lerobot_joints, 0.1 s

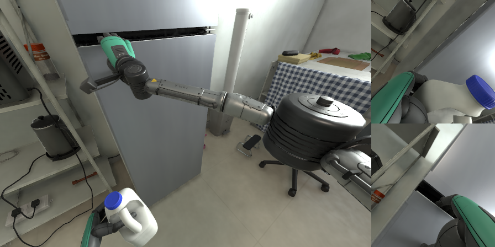R joints 103 -2 -87 66 -18 -33 102, 696 247 487, 74 51 -44, 35 26 90, 65, tips 15 10 124, 21 96 125, 4 84 125, -12 86 122, -28 91 108. L joints -36 12 1 128 46 0 53, 402 192 125, 70 -69 -18, -68 -72 13, 61, tips 5 -5 123, 21 -80 125, 4 -82 126, -12 -86 121, -26 -88 109. Torso joints 157. Base. Head 0 24. Camera 200 0 608, 79 0 -61, 0 -100 0
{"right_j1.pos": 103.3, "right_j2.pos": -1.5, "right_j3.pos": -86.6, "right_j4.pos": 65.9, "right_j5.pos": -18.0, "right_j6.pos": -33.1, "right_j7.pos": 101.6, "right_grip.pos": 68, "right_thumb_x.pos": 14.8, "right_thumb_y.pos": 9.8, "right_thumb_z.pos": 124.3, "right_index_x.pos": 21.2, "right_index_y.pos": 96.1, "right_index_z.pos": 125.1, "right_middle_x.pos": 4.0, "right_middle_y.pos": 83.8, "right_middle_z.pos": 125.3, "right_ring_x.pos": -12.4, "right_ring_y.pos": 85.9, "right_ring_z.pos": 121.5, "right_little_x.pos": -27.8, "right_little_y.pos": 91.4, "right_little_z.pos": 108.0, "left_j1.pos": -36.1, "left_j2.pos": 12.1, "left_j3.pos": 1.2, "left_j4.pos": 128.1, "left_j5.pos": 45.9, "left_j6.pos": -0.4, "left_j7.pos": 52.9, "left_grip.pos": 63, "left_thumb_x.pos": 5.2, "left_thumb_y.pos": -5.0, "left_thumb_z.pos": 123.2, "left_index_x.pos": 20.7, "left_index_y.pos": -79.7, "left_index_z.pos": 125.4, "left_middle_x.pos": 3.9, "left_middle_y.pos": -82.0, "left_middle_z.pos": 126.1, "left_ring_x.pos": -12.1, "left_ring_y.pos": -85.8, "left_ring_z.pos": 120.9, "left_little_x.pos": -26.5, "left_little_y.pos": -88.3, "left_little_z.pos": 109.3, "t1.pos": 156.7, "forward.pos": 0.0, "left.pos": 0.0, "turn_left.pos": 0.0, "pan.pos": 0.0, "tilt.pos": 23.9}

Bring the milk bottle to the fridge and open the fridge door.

{"right_j1.pos": 104.7, "right_j2.pos": -1.0, "right_j3.pos": -87.5, "right_j4.pos": 66.8, "right_j5.pos": -13.4, "right_j6.pos": -33.2, "right_j7.pos": 99.3, "right_grip.pos": 46, "right_thumb_x.pos": 16.3, "right_thumb_y.pos": 31.3, "right_thumb_z.pos": 121.8, "right_index_x.pos": 20.7, "right_index_y.pos": 81.2, "right_index_z.pos": 126.1, "right_middle_x.pos": 4.0, "right_middle_y.pos": 81.1, "right_middle_z.pos": 124.8, "right_ring_x.pos": -12.5, "right_ring_y.pos": 82.9, "right_ring_z.pos": 121.5, "right_little_x.pos": -27.8, "right_little_y.pos": 86.7, "right_little_z.pos": 109.4, "left_j1.pos": -36.4, "left_j2.pos": 11.7, "left_j3.pos": 1.5, "left_j4.pos": 128.6, "left_j5.pos": 46.0, "left_j6.pos": -1.2, "left_j7.pos": 53.1, "left_grip.pos": 48, "left_thumb_x.pos": 18.2, "left_thumb_y.pos": -50.0, "left_thumb_z.pos": 115.2, "left_index_x.pos": 20.5, "left_index_y.pos": -55.3, "left_index_z.pos": 120.2, "left_middle_x.pos": 4.9, "left_middle_y.pos": -64.9, "left_middle_z.pos": 121.4, "left_ring_x.pos": -11.7, "left_ring_y.pos": -81.6, "left_ring_z.pos": 120.4, "left_little_x.pos": -26.9, "left_little_y.pos": -85.7, "left_little_z.pos": 110.0, "t1.pos": 156.8, "forward.pos": -0.2, "left.pos": 0.0, "turn_left.pos": 0.0, "pan.pos": 0.0, "tilt.pos": 23.9}
